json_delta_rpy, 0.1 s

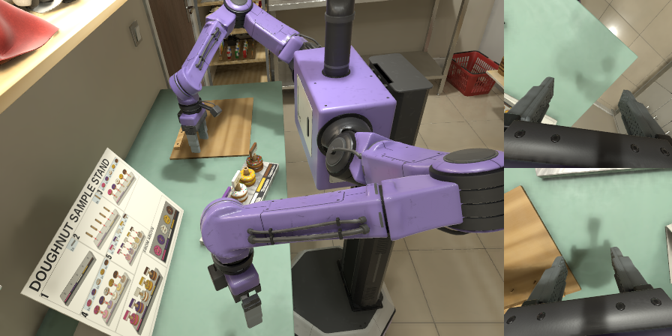R 447 -135 137, 0 1 -100, 32 95 1, 64. L 334 440 171, 0 0 -100, -34 94 0, 94. Base. Camera 283 779 780, 0 -76 -65, -99 8 -10

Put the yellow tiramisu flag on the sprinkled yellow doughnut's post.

{"right": {"position": {"x": 3.5, "y": -23.0, "z": -2.3}, "rotation": {"roll": 0.0, "pitch": 0.0, "yaw": 0.4}}}
